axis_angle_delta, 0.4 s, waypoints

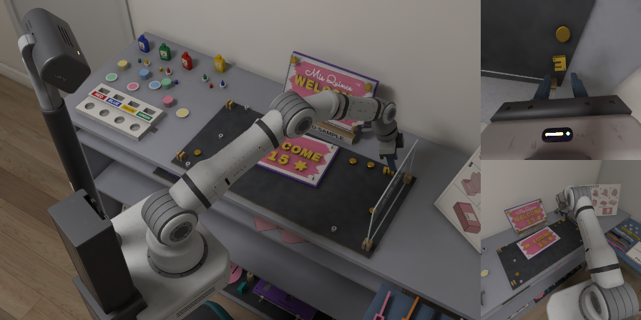R 804 -127 58, 18 -23 -96, 80 60 0, 39. Base. Camera -318 -828 1487, 40 54 -74, 77 -63 -5

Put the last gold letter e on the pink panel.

position: 0.0 0.0 -3.0
base: 0.0 0.0 0.0
